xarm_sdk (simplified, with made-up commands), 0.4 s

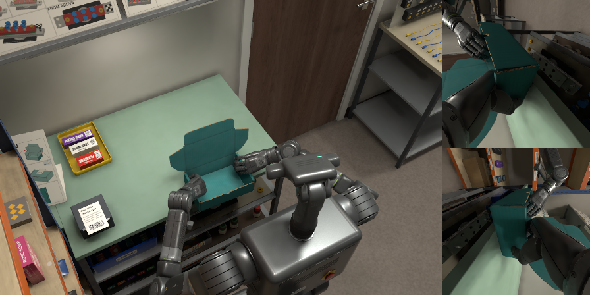R 492 -133 903, 69 22 -69, -22 97 9, 11, tips 13 37 122, 23 64 126, 4 60 123, -12 60 122, -27 62 109. L 504 92 882, 73 5 -68, 3 99 11, 3, tips 15 -38 124, 21 -56 125, 4 -56 124, -12 -54 120, -27 -55 109. Base. Camera -396 459 2360, 54 -30 -78, -47 -88 2
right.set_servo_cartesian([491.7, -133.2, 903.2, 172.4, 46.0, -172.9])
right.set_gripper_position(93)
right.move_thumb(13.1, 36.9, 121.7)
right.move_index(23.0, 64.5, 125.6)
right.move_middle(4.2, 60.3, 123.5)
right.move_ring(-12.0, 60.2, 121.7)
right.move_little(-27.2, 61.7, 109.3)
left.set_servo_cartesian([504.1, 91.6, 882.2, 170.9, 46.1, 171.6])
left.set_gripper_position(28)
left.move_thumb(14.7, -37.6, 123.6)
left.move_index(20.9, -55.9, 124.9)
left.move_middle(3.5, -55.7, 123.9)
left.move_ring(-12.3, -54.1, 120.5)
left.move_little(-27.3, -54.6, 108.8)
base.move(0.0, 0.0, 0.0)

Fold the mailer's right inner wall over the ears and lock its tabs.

right.set_servo_cartesian([490.6, -132.3, 901.2, 172.8, 45.5, -171.6])
right.set_gripper_position(0)
right.move_thumb(12.7, 70.1, 105.9)
right.move_index(19.3, 33.9, 112.8)
right.move_middle(5.0, 52.0, 120.6)
right.move_ring(-13.0, 56.2, 121.7)
right.move_little(-27.2, 57.7, 109.3)
left.set_servo_cartesian([503.8, 91.4, 875.7, 170.9, 45.7, 171.7])
left.set_gripper_position(0)
left.move_thumb(21.8, -76.5, 100.7)
left.move_index(19.3, -33.5, 113.3)
left.move_middle(4.1, -49.6, 121.1)
left.move_ring(-11.5, -48.8, 118.4)
left.move_little(-27.3, -54.5, 108.8)
